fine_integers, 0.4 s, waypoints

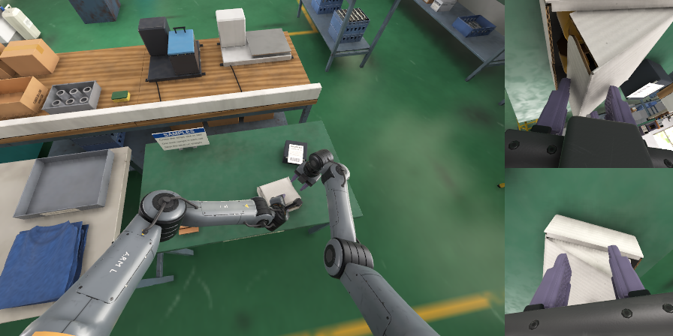R 561 -215 921, -6 20 -98, -70 -70 -11, 47. L 473 -141 916, 51 -33 -79, 85 30 43, 46. Base. Head 0 63. Camera 223 0 1745, 45 0 -89, 0 -100 0
56148,-21451,92086,-27469,11223,1928,4702,47339,-14101,91601,15475,19440,826,4555,0,0,0,2,10994

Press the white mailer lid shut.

56280,-21542,91991,-27455,11237,1907,4702,46543,-14348,90265,15511,19798,264,5934,3,7,-1,-10,10994
